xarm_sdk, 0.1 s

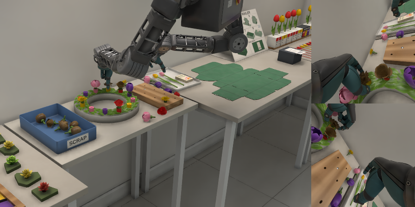R 314 -213 146, -15 -48 -87, 95 -30 0, 47, tips 15 4 125, 15 89 125, 6 44 75, -10 41 66. L 499 -48 74, 0 0 -100, -49 87 0, 25, tips 15 -18 124, 15 -74 125, 6 -43 74, -10 -40 66. Base. Camera -508 1560 866, 38 -82 -43, -90 -44 4
right.set_servo_cartesian([313.7, -213.2, 146.2, 179.7, 30.0, 72.4])
right.set_gripper_position(419)
right.move_thumb(15.3, 4.0, 124.6)
right.move_index(15.5, 88.8, 125.4)
right.move_middle(5.9, 43.9, 74.6)
right.move_ring(-9.9, 40.6, 65.8)
left.set_servo_cartesian([499.1, -47.7, 74.2, 179.9, -0.1, -150.4])
left.set_gripper_position(225)
left.move_thumb(15.2, -18.3, 124.3)
left.move_index(15.3, -74.0, 125.2)
left.move_middle(6.1, -43.5, 74.0)
left.move_ring(-9.8, -40.3, 65.9)
base.move(0.0, 0.0, 0.0)

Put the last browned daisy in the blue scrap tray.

right.set_servo_cartesian([313.7, -213.1, 146.0, 179.7, 30.0, 72.4])
right.move_thumb(15.2, 4.1, 124.6)
right.move_index(15.5, 89.0, 125.4)
right.move_middle(6.0, 43.9, 74.7)
left.set_servo_cartesian([499.1, -46.7, 76.1, 179.9, -0.1, -150.4])
left.set_gripper_position(79)
left.move_thumb(15.2, -26.8, 122.8)
left.move_index(16.2, -63.1, 123.2)
left.move_middle(6.1, -43.4, 71.5)
left.move_ring(-9.8, -40.2, 63.4)
base.move(-0.1, 0.0, 0.0)
